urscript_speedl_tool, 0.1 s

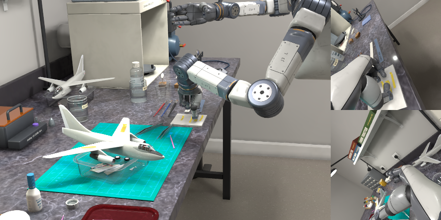R 76 178 1556, -25 -2 -97, -97 0 25, 96, tips 15 -12 123, 21 106 124, 4 106 125, -13 107 122, -28 104 102. L 79 498 1396, 1 100 1, -14 1 -99, 6, tips 17 -32 106, 18 -62 108, 7 -44 74, -10 -40 66, -21 -39 60. Camera 505, -1 32 95, 100 4 0

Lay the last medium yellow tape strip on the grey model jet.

speedl(in_tool([0.000, 0.000, 0.000, 0.00, 0.00, 0.00]), a=5) # right
rq_move(0) # right
set_thumb([0.000, 0.000, 0.000]) # right
set_index([0.000, 0.000, 0.000]) # right
set_middle([0.000, 0.000, 0.000]) # right
set_ring([0.000, 0.000, 0.000]) # right
set_little([0.000, 0.000, 0.000]) # right
speedl(in_tool([0.000, -0.001, 0.014, 0.00, 0.00, 0.00]), a=5) # left
rq_move(239) # left
set_thumb([0.000, 0.000, 0.000]) # left
set_index([0.000, 0.000, 0.000]) # left
set_middle([0.000, 0.000, 0.000]) # left
set_ring([0.000, 0.000, 0.000]) # left
set_little([0.000, 0.000, 0.000]) # left
